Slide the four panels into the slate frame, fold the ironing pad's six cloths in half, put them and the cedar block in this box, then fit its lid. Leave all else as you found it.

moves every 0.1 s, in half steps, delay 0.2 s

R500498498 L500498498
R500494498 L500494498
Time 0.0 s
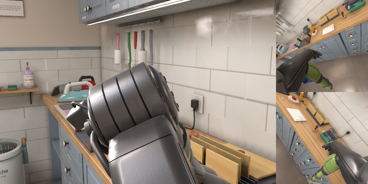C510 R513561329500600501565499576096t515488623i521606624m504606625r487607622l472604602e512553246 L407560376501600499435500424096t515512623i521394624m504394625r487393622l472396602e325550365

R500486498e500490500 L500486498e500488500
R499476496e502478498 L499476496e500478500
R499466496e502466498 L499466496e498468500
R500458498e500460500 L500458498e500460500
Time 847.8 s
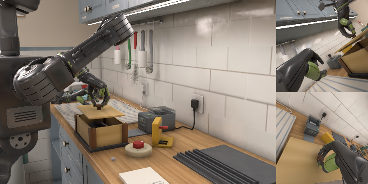C510 R456561532500600500600500503017t517532624i525563625m506565624r490543556l478542551e482486482 L443572589580554476448584516011t515472624i516435625m506457574r490460566l479461559e329528598

R500504498502498498500
R500506498502498498500
R497508496502496500500
R499508496
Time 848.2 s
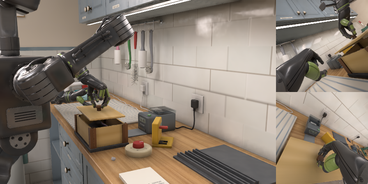C510 R456563532501600501600499505017t517532624i525563625m506565624r490543556l478542551e482487483 L443572589580554476448584516011t515472624i516435625m506457574r490460566l479461559e329528598

R500506498502498500500
R500506498
R500506498502498498500
R500504498
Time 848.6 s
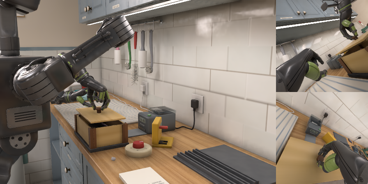C510 R455565532501600502600499507017t517532624i525563625m506565624r490543556l478542551e482488483 L443572589580554476448584516011t515472624i516435625m506457574r490460566l479461559e329528598

R497502496500498500500
R499500496
hold
hold
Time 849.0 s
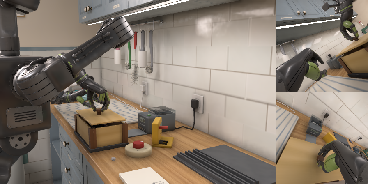C510 R455566532502600502600498508017t517532624i525563625m506565624r490543556l478542551e482488484 L443572589580554476448584516011t515472624i516435625m506457574r490460566l479461559e329528598

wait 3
Ri495478490m500484492
R501496496
hold
hold
Ri496478491m499485493
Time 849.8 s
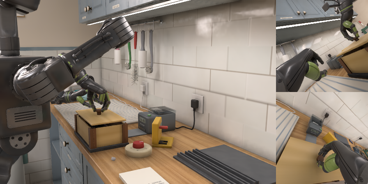C510 R456566532502600502600498508017t517532624i524563625m507565624r490543556l478542551e482488484 L443572589580554476448584516011t515472624i516435625m506457574r490460566l479461559e329528598

hold
R497498496
R495500497502500502500
R495502497
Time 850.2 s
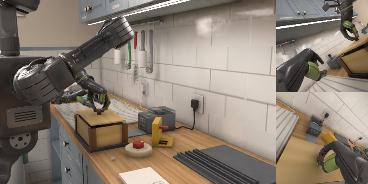C510 R455566532502600502600498508018t517532624i523564625m507565624r490543556l478542551e482488484 L443572589580554476448584516011t515472624i516435625m506457574r490460566l479461559e329528598

R500502498
R500502498
R499500496
R499500496
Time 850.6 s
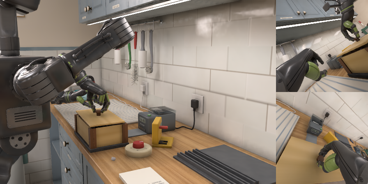C510 R455567532501600503600499508018t517532624i523564625m507565624r490543556l478542551e482489484 L443572589580554476448584516011t515472624i516435625m506457574r490460566l479461559e329528598

R499502496
R500502498
hold
R499500496
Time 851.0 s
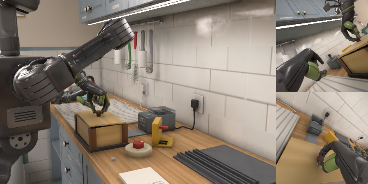C510 R455568532501600503600499508018t517532624i523564625m507565624r490543556l478542551e482490484 L443572589580554476448584516011t515472624i516435625m506457574r490460566l479461559e329528598

R499502496
Rt503536482i498478491
R499496496
hold
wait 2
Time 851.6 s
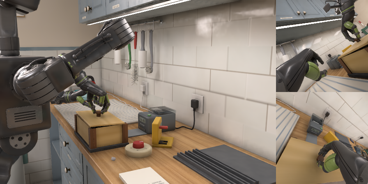C510 R455568532501600503600499508017t517532624i525563625m508565624r490543556l478542551e483490484 L443572589580554476448584516011t515472624i516435625m506457574r490460566l479461559e329528598

hold
Ri495478490m498484493
hold
R502498498
R502496498
R502496498
R502496498
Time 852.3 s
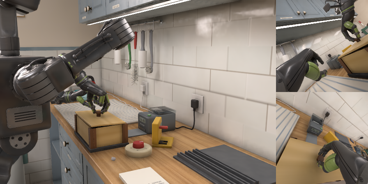C510 R455568532501600503600499508017t516532624i525563625m507565625r490543556l478542551e483490484 L443572589580554476448584516011t515472624i516435625m506457574r490460566l479461559e329528598

R502498498
hold
hold
R499500496
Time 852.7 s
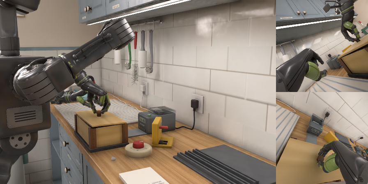C510 R456568533501600503600499508017t516532623i525563625m507565625r490543556l478542551e483490484 L443572589580554476448584516011t515472624i516435625m506457574r490460566l479461559e329528598

hold
R499502496
hold
R499496496
hold
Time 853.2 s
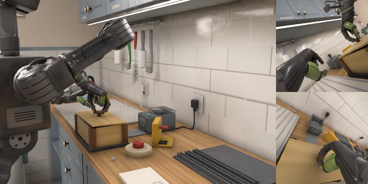C510 R455568532501600503600499508017t516532623i525563625m507565625r490543556l478542551e483490484 L443572589580554476448584516011t515472624i516435625m506457574r490460566l479461559e329528598

hold
R500498498t505536483m499483493
hold
hold
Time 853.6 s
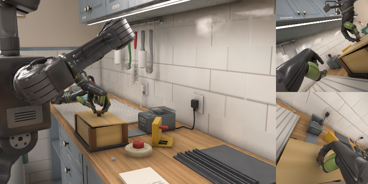C510 R456568533501600503600499508017t516532624i525563625m507565625r490543556l478542551e483490484 L443572589580554476448584516011t515472624i516435625m506457574r490460566l479461559e329528598

hold
R499496496
R499494496
R500492498500502498500
R500492498502502498500t506536482
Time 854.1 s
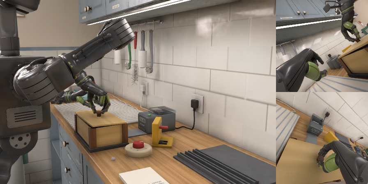C510 R455568532501600503600499508017t516532624i525563625m508565625r490543556l478542551e483490484 L443572589580554476448584516011t515472624i516435625m506457574r490460566l479461559e329528598

R500492498502502498500
R499492496501502496500
R497494496501502496500
R497496496502502498500
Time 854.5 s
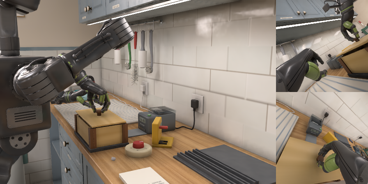C510 R456567533503600503600497506017t516532624i525563625m508565625r490543556l478542551e482489485 L443572589580554476448584516011t515472624i516435625m506457574r490460566l479461559e329528598

hold
hold
hold
R500498498498500500500
R500498498496500501500
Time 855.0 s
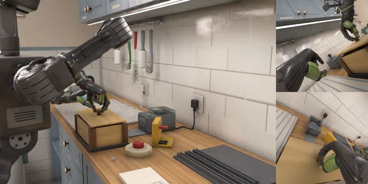C510 R455567533504600504600496505017t516532624i525563625m508565625r490543556l478542551e481489485 L443572589580554476448584516011t515472624i516435625m506457574r490460566l479461559e329528598

hold
R497498496498498498500
hold
R499500496500500500500
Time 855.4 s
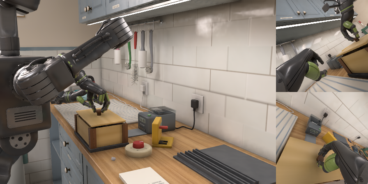C510 R455567533504600502600496506017t517532624i525563625m508565625r490543556l478542551e481489486 L443572589580554476448584516011t515472624i516435625m506457574r490460566l479461559e329528598

hold
R501500496
hold
R500500498
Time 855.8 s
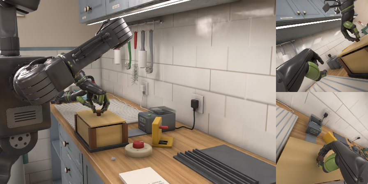C510 R455567532504600501600496506017t517532624i525563625m508565625r490543556l478542551e481489486 L443572589580554476448584516011t515472624i516435625m506457574r490460566l479461559e329528598

hold
R500500498
R499500496
R499500496
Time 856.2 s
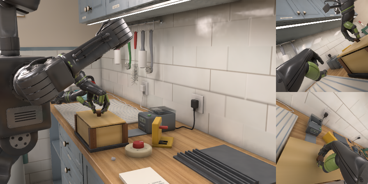C510 R455568533504600501600496506017t517532624i525563625m508565625r490543556l478542551e481489486 L443572589580554476448584516011t515472624i516435625m506457574r490460566l479461559e329528598

hold
R500498498
R500500498
R499500496
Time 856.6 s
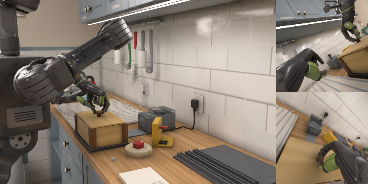C510 R455569533504600501600496506017t517532624i525563625m508565625r490543556l478542551e481490486 L443572589580554476448584516011t515472624i516435625m506457574r490460566l479461559e329528598

R499500496
hold
R499500496
R499502496
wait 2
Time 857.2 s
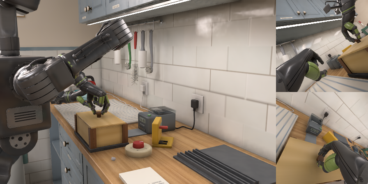C510 R455569533504600502600496506017t517532624i525563625m508565625r490543556l478542551e481490487 L443572589580554476448584516011t515472624i516435625m506457574r490460566l479461559e329528598

R500496498t506536482
hold
hold
R499498496
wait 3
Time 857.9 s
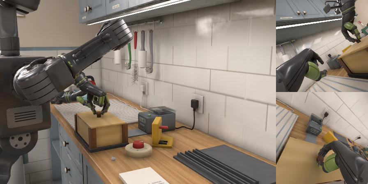C510 R455569533504600501600496506017t517532624i525563625m508565625r490543556l478542551e481490487 L443572589580554476448584516011t515472624i516435625m506457574r490460566l479461559e329528598

R499504496
R499508496
R499508496
R499510496
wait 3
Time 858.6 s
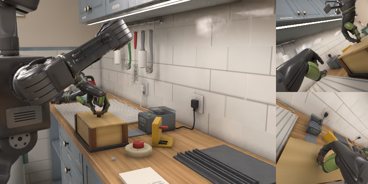C510 R455569533505600502600495506017t517532624i525563625m508565625r490543556l478542551e481490487 L443572588580554476448584516011t515472624i516435625m506457574r490460566l479461559e329528598

R499512496
hold
R499510496
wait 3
R499512496
R499516496
R499518496
R499520496t503537481i496482493m498483492
R499522496
hold
R501522496
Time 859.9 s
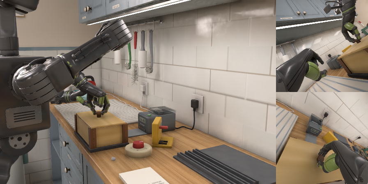C510 R455569533505600503600495506017t516532623i524563625m507565624r490543556l478542551e481491487 L442572588580554476448584516011t515472624i516435625m506457574r490460566l479461559e329528598

hold
hold
hold
R501524496
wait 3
R502508498498500500500
R501516496
R501518496498500502500
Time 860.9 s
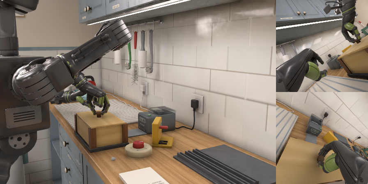C510 R455569533505600502600495506017t516532623i524563625m507565624r490543556l478542551e481490487 L442572588580554476448584516011t515472624i516435625m506457574r490460566l479461559e329528598

R501514494
hold
R501512496
hold
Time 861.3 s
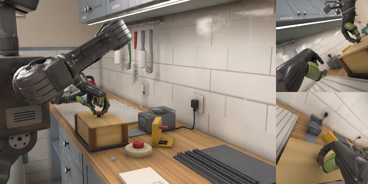C510 R455569533504600502600495506017t515532623i524563625m507565624r490543556l478542551e481491487 L443572588580554476448584516011t515472624i516435625m506457574r490460566l479461559e329528598

R501510494
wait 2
R499508496
R499506496
R499504496
R499502496
R499500496
R499498496
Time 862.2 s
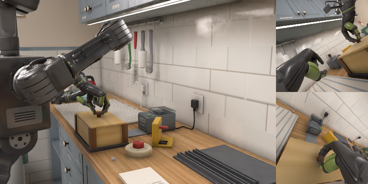C510 R455569533504600502600496506017t515532623i524563625m507565624r490543556l478542551e481490487 L443572589580554476448584516011t515472624i516435625m506457574r490460566l479461559e329528598

R499496496
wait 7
R499500496
R499502496
R499504496
R499506496
R499508496
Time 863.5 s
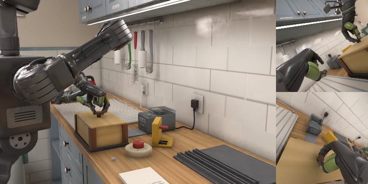C510 R455569533504600502600496506017t515532623i524563625m507566624r490543556l478542551e481490487 L443572588580554476448584516011t515472624i516435625m506457574r490460566l479461559e329528598

R499510496
R499512496
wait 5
R499510496
R499506496
R499504496
R499502496
R499500496
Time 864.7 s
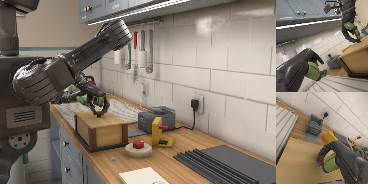C510 R455569533504600502600496506017t515532623i524563625m507566624r490543556l478542551e481490487 L443572589580554476448584516011t515472624i516435625m506457574r490460566l479461559e329528598

R499498496
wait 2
R499500496t502519493i499490497m499491496
Rt500499500i500499500m500499500
Rt500498500i500502500m500502500
Rt500496500i499504500m501504500
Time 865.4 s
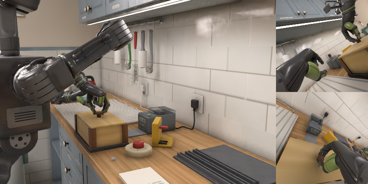C510 R455569533504600502600496506020t516530623i524564625m506566625r490543556l478542551e481490487 L443572589580554476448584516011t515472624i516435625m506457574r490460566l479461559e329528598

Rt500489500i500511500m500511500r500499502l500499501
Rt500486500i499514500m500513500r500499504l501497503
Rt500490501i500508500m500506501l501498505
Rt500496501i500502500m500500501r500499506
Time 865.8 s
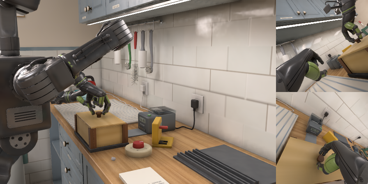C510 R455569533504600501600496506045t515518624i524577625m507579625r490542559l479539553e481490487 L443572589580554476448584516011t515472624i516435625m506457574r490460566l479461559e329528598

Rr500499505l500500502
Ri500499500r500499504l500500503
Rr500500502
Rr500500502
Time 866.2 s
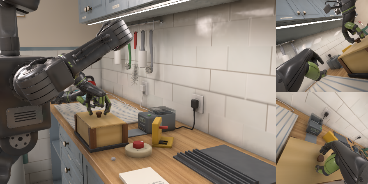C510 R455569533504600502600496506046t515516624i524577625m507577626r490540565l478539557e481490487 L443572589580554476448584516011t515472624i516435625m506457574r490460566l479461559e329528598

Rr500500501l500500502
R500494498t500499500i500501500m500501500 L500496498t500502500i499498500
R500488498 L498492498
R502480498t500497500i500504500m500504500 L496488501t500505500i499495500
R501472496 L496484501i500495500
R501464494t500494500i500506500m500506500 L494480503t500509500i500491500
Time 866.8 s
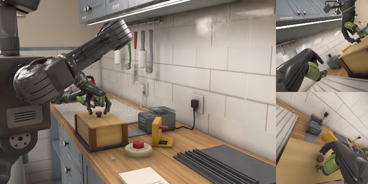C510 R455568533504600502600496506047t515516624i524578625m507578626r490540566l478539560e481489486 L442571589580554476448584516014t515474624i515433625m506457574r490460566l479461559e328528598

R501458494 L493476505
R504458489t500492500i500507500m500507500 L491474506t500510500i500491500
R511462480 L491474506t500508500i500493500
R520468473t500492500i500508500m500508500 L493472505t500509500i500491500
